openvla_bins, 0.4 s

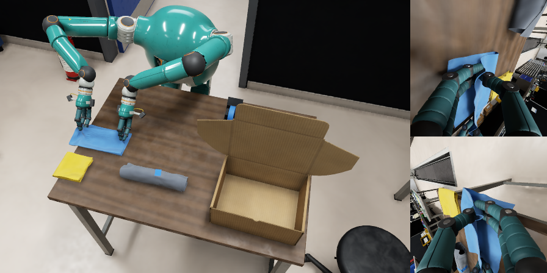R -549 -42 1464, -18 97 19, 17 -16 97, 0, tips 0 -4 145, 12 1 145, -12 5 148. L -363 1 1434, -23 95 19, -14 17 -98, 0, tips 0 4 145, 12 0 146, -12 -4 147. Base. Camera 1184, 1 -60 -80

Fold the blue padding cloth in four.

130 122 135 121 126 129 0 128 128 128 128 128 128 128 128 128 130 125 132 120 127 129 0 128 128 128 128 128 128 128 128 128 128 128 128
